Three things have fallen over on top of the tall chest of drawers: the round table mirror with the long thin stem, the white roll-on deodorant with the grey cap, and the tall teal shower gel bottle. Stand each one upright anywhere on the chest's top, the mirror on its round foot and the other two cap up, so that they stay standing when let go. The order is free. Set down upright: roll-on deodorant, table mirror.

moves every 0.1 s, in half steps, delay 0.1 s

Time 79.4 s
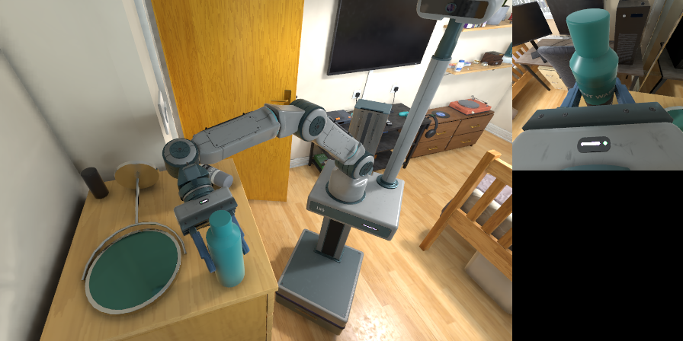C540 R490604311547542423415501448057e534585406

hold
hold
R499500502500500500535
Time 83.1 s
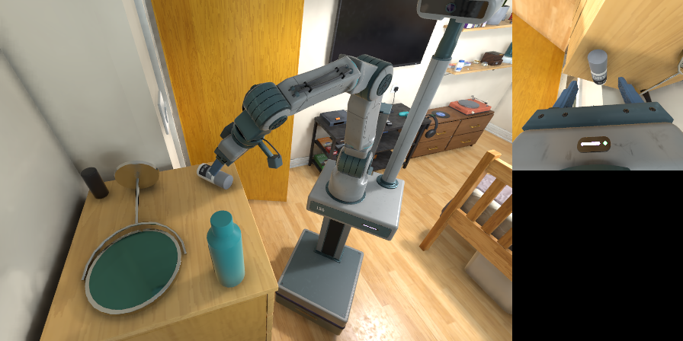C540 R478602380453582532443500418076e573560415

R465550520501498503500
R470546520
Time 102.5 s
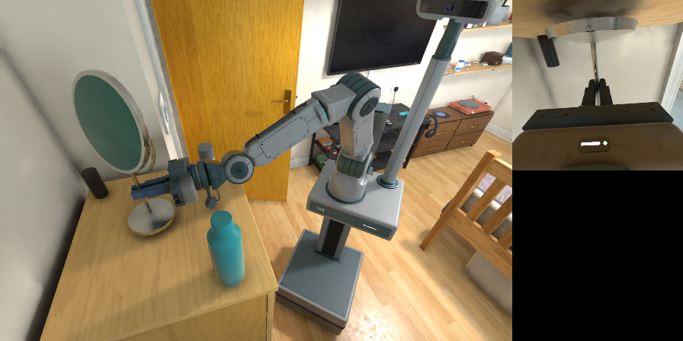C540 R434594347405506471530500404007e564567404

hold
R502494501
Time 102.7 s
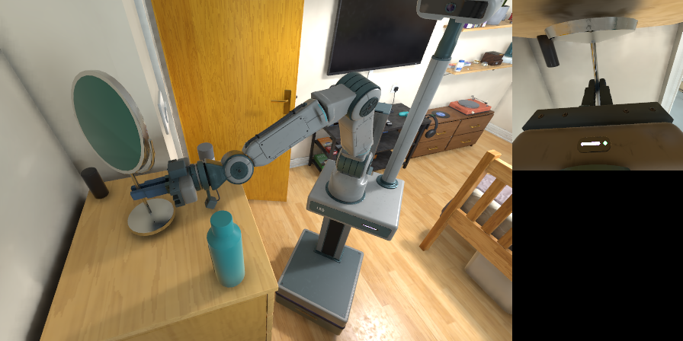C540 R434594347405506471530500404007e564567404

hold
hold
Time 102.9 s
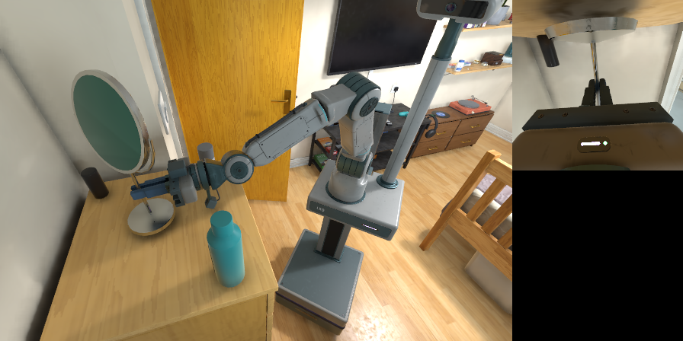C540 R434594347405506470530500404007e564567404

hold
R502498501
R502504501
R502508501499500502500
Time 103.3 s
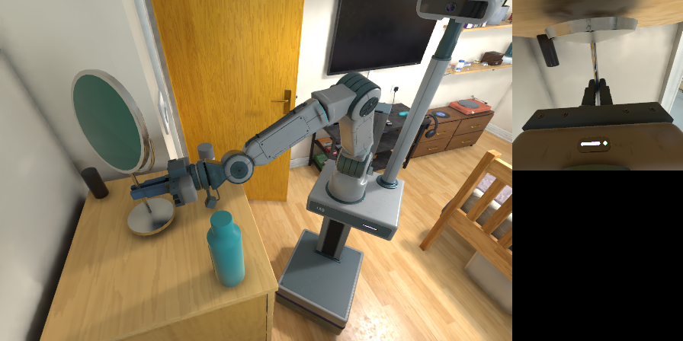C540 R434594347405506470530500404007e564567404

R502508501
R501508503
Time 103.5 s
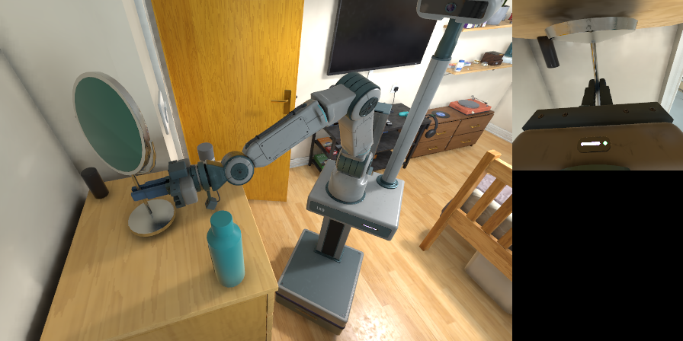C540 R434595347405505470530500405007e564567404

R501508503
R502508501e492500508
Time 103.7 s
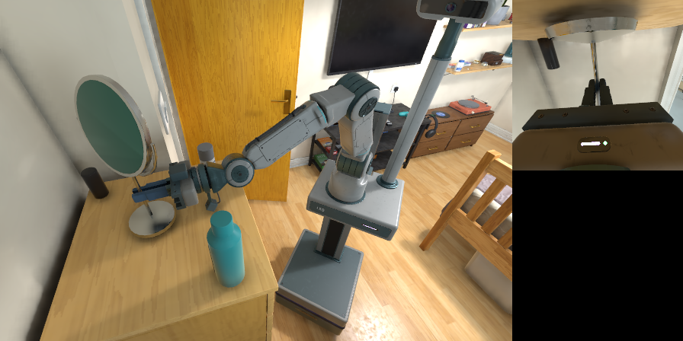C540 R434597347405505470530500404007e563568404

R502506501e491498511
R501506503
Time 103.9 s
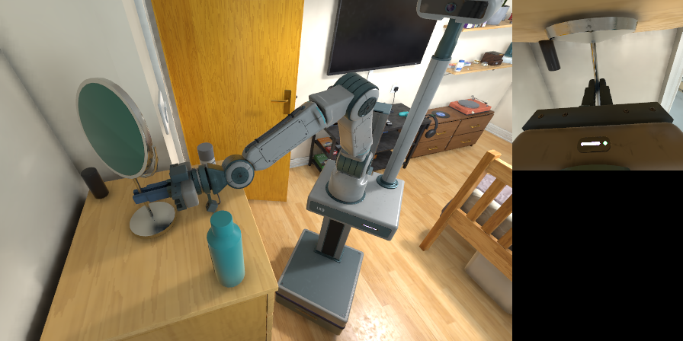C540 R434598347405505470530500404007e563568404

R502508501
R502498501500500500500
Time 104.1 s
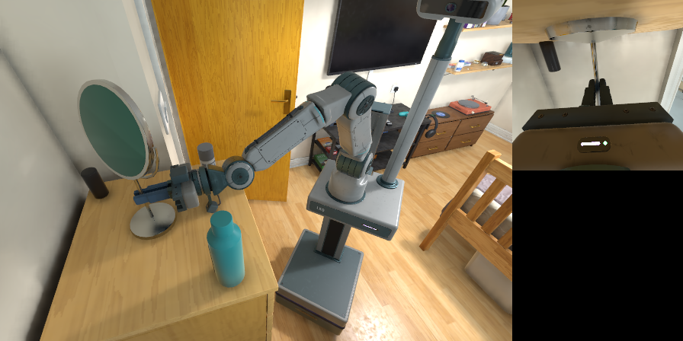C540 R434598347405504470530500405007e562567405

hold
hold
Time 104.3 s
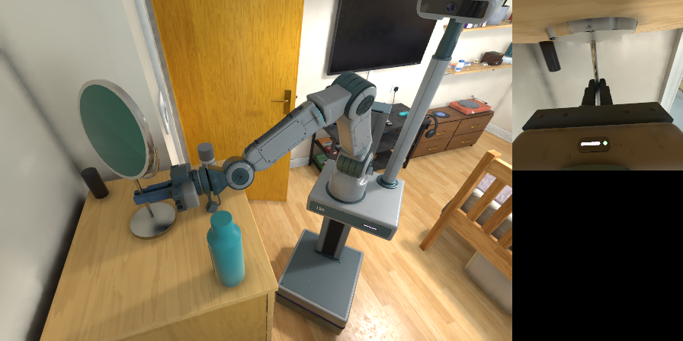C540 R434598347405505470530500404007e562567405

hold
hold
hold
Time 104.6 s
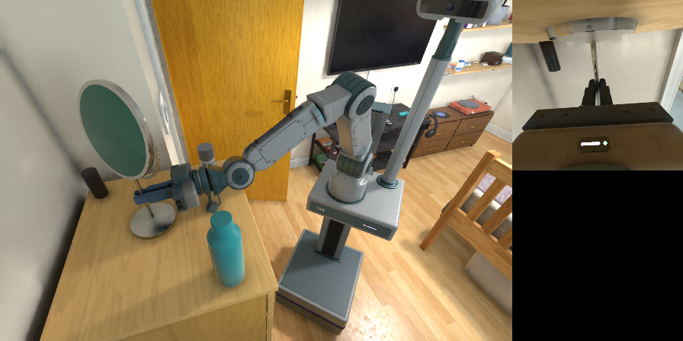C540 R434598347405505470530500405007e562567405

R500498500500500500535
hold
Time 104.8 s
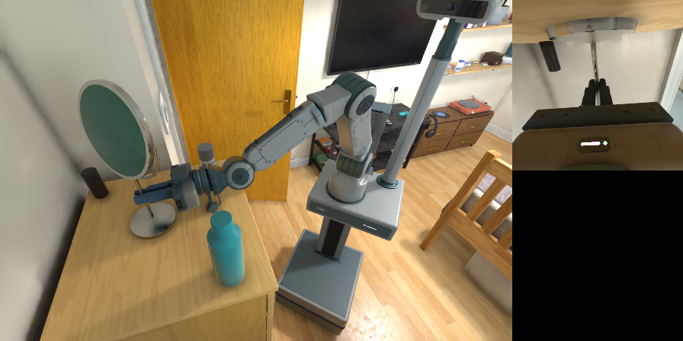C540 R434598347405505470530500405010e562567405

hold
hold
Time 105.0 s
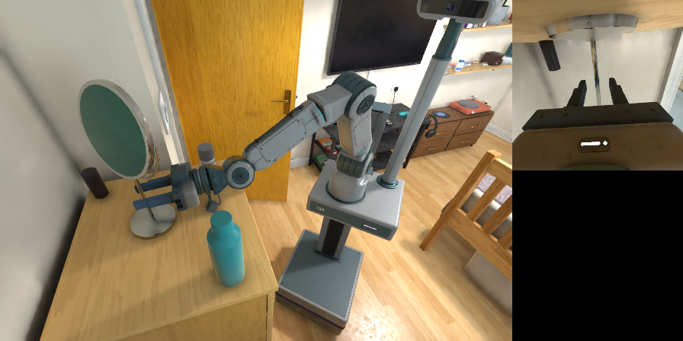C540 R434598347405504470530500405042e562567405

R500502500
hold
hold
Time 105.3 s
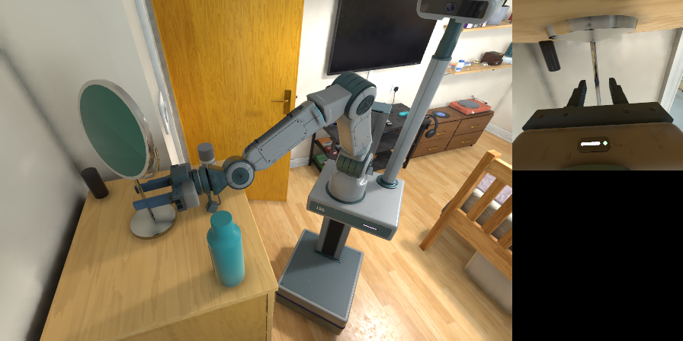C540 R434598347405505470530500405042e562567405

hold
hold
R500502500
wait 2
